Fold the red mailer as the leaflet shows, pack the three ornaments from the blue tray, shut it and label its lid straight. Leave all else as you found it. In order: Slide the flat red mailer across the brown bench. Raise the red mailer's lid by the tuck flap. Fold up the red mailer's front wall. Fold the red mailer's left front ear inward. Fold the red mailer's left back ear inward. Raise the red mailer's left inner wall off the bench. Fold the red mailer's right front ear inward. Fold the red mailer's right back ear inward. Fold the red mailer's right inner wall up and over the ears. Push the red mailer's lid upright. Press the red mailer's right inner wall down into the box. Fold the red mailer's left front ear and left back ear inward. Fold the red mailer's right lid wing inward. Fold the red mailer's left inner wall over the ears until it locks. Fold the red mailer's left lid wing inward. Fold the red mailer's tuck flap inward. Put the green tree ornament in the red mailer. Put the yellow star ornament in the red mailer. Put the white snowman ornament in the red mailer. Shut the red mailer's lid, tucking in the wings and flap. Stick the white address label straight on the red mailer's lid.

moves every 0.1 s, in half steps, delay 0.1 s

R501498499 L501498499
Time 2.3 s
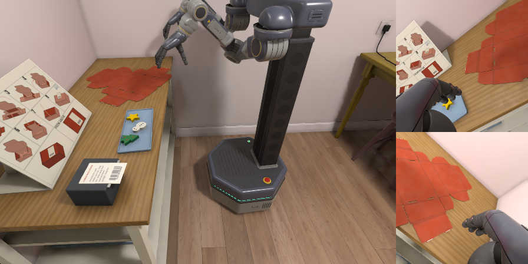C539 R464593590500600500401500487096t515488623i521606624m504606625r487607622l472604602e542593618 L470591482500600500599500513096t515512623i521394624m504394625r487393622l472396602e545590513

R501492499 L501494499
R503480497e500482500 L503480497e500482500
R503466497e501468499 L503466497e501466499
R503462497e503464497 L503464497e503464500
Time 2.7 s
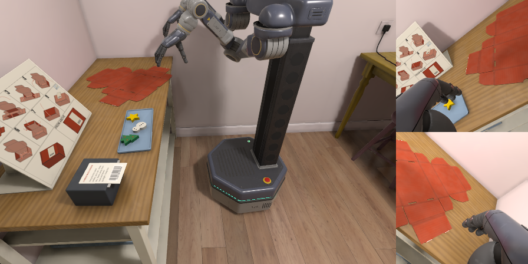C539 R464589590500600500401500487096t515488623i521606624m504606625r487607622l472604602e542589618 L470587482500600500599500513096t515512623i521394624m504394625r487393622l472396602e544586513

R503472497e501474499 L503474500e503474500
hold
L501498499
hold
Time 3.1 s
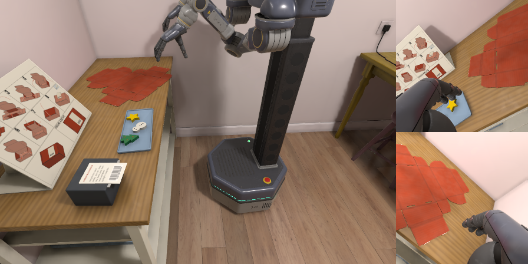C539 R464585590500600500401500487096t515488623i521606624m504606625r487607622l472604602e542586618 L471584482500600500599500513096t515512623i521394624m504394625r487393622l472396602e545582513

hold
hold
B504503498
R503498500 B514511492
B526520484
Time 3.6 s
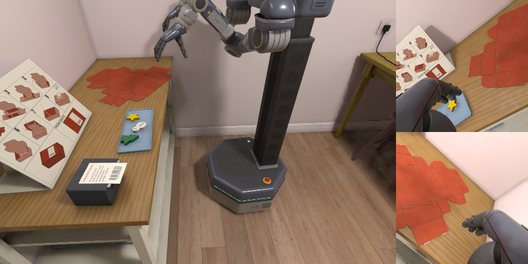C539 R464585590500600500401500488096t515488623i521606624m504606625r487607622l472604602e541586616 L470583482500600499599500512096t515512623i521394624m504394625r487393622l472396602e543582511

B536527479
B540530477
B538528478
B529522482
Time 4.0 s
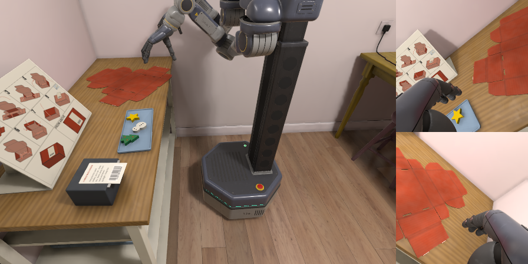C539 R455585582500600500400500494096t515488623i521606624m504606625r487607622l472604602e534586604 L453584473501600500600499506096t515512623i521394624m504394625r487393622l472396602e528582499

B517513489
hold
hold
hold
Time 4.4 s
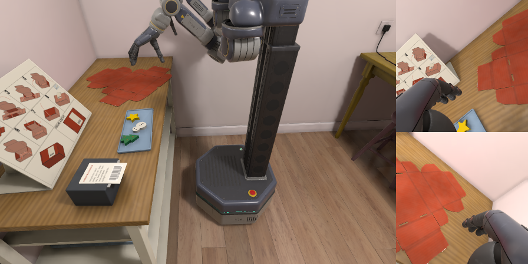C539 R452585581500600500400500497096t515488623i521606624m504606625r487607622l472604602e533586601 L447584472500600500600500503096t515512623i521394624m504394625r487393622l472396602e525582496

hold
hold
hold
hold
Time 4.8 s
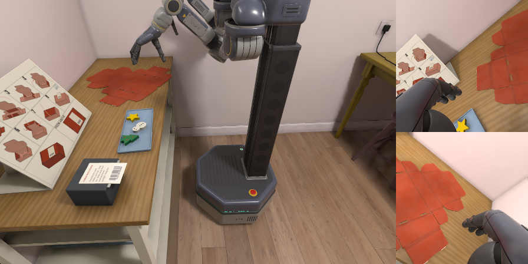C539 R452585581500600500400500497096t515488623i521606624m504606625r487607622l472604602e532586601 L448584472500600500600500503096t515512623i521394624m504394625r487393622l472396602e525582497

hold
hold
hold
hold
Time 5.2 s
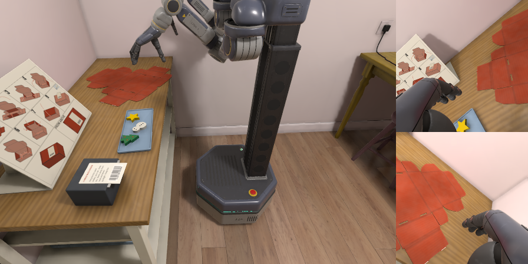C539 R452585581500600500400500497096t515488623i521606624m504606625r487607622l472604602e532586601 L448584472500600500600500503096t515512623i521394624m504394625r487393622l472396602e525582496

Li499500500m500513500r500505501
Li497500500m500539491r500528499l501515506
Li495500500m501556468r501560477l505546502
Li495500500m502545454r502557452l507562477
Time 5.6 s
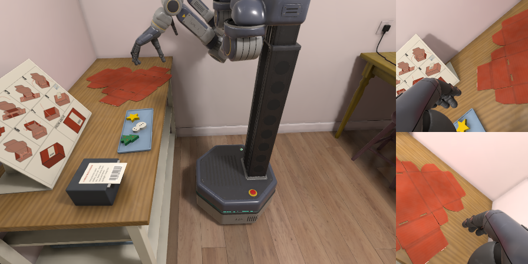C539 R452585581500600500400500497096t515488623i521606624m504606625r487607622l472604602e532586601 L448584472500600500600500503082t515512623i518395624m504435614r485429618l473417609e525582496

Lm502521461r505531448l506545454
Lr502506469l504516459
Lr500500490l501501481
Lr500500498l501500497
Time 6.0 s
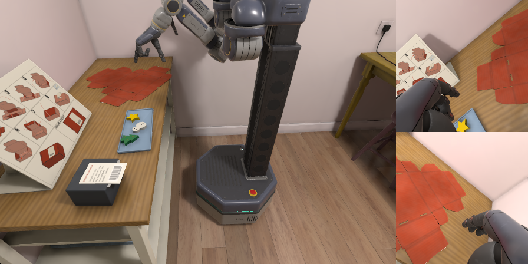C539 R452585581500600500400500497096t515488623i521606624m504606625r487607622l472604602e532586601 L448584472500600500600500503072t515512623i515395624m506456575r490460567l479461563e525582496

Lr500500499l501500498
Ll500499497
hold
Rt515509502i501506498m500502500
Rt545536498i502518491m500514497r499507498l499501499
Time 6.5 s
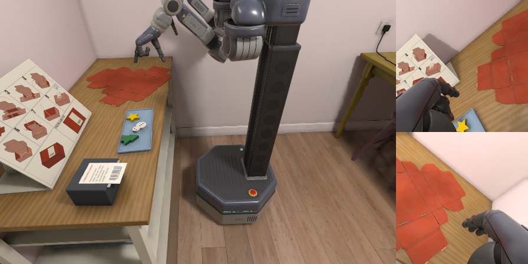C539 R452585581500600500400500497096t519490624i521607624m504607625r487607622l472604602e532586601 L448584472500600500600500503072t515512623i515395624m506456575r490460566l479461560e525582496

Rt558565481i504527484m500523494r498516493l497504498
Rt539585461i504530477m500534485r496530483l493511492
Rt501580454i503519484m501528484l490519483
Rt480552468m501521484r497519484l492513488
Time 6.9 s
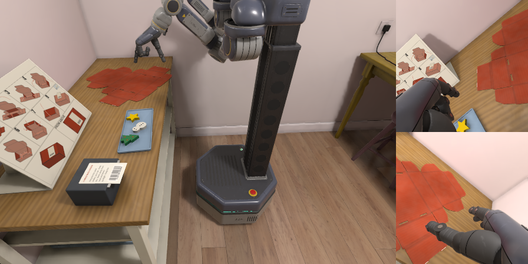C539 R452585581500600500400500497046t579580587i526639602m504643612r484635607l465615595e532586601 L448584472500600500600500503072t515512623i515395624m506456575r490460566l479461560e525582496

Rt481522488i501501498m500510491l495507492
Rt490506498i500495504m500502498r499505495
Rt499500501i498473513m500482512r501493506l500498502
Rt503496503i497453509m500456516r502469516l502484509
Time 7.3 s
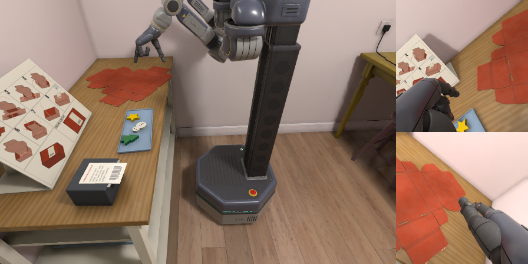C539 R452585581500600500400500497022t559602575i526631607m504646608r483642600l461620590e532586601 L448584472500600500600500503072t515512623i515395624m506456575r490460566l479461560e525582496

Rt503495504i498451498m500446507r504447511l505465509
Rt504495503i499471493m500459497r503453500l506457500
Rt503498501m500479494r502468492l504468492
Rt502499500i500496498m500491497l502485493
